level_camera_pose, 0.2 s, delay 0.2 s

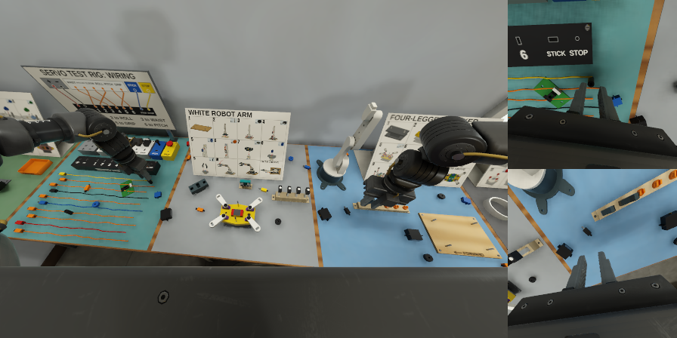R 387 534 233, -1 100 0, 95 1 -31, 23. L -473 619 396, 0 100 0, 94 -1 -34, 23. Base. Head 0 55. Camera 1478, 0 82 57, 100 0 0
R597633308499600500595501469023 L382655349500600500594499466023 B500500500 E500500

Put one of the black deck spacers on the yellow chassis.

R598633309500600500595500468023 L382655349500600499594500466023
